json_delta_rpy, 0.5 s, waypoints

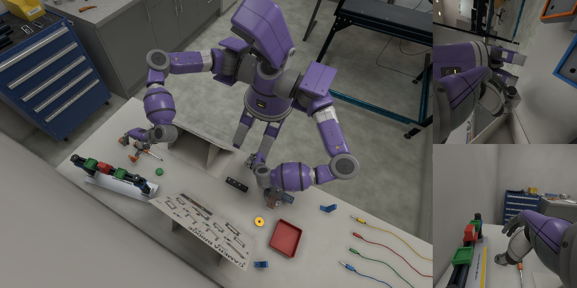R 575 -379 254, 45 -29 -84, -22 -95 21, 54, tips 15 12 124, 24 81 125, 6 81 125, -10 40 66. L 282 74 79, -9 -64 -77, 99 -13 0, 24, tips 15 -28 124, 24 -67 125, 6 -67 125, -10 -43 56. Base. Camera 795 169 1063, -45 -26 -85, -50 86 1

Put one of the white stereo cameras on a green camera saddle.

{"right": {"position": {"x": 0.1, "y": 0.0, "z": -0.1}, "grip": 0.57, "thumb": {"thumb_x": 0.1, "thumb_y": -0.6, "thumb_z": 0.0}, "index": {"index_x": 0.0, "index_y": 0.1, "index_z": 0.0}, "middle": {"middle_x": 0.0, "middle_y": 0.1, "middle_z": 0.0}, "ring": {"ring_x": 0.0, "ring_y": 0.2, "ring_z": -0.7}}, "left": {"position": {"x": 7.8, "y": -2.3, "z": 10.8}, "rotation": {"roll": 0.0, "pitch": 0.0, "yaw": 3.0}, "grip": 0.10, "thumb": {"thumb_x": 1.9, "thumb_y": -22.9, "thumb_z": -8.0}, "index": {"index_x": -1.3, "index_y": 12.1, "index_z": -3.2}, "middle": {"middle_x": -0.1, "middle_y": 11.2, "middle_z": -4.2}}, "base": {"forward": 0.1, "left": 0.1, "turn_left": 0.0}}
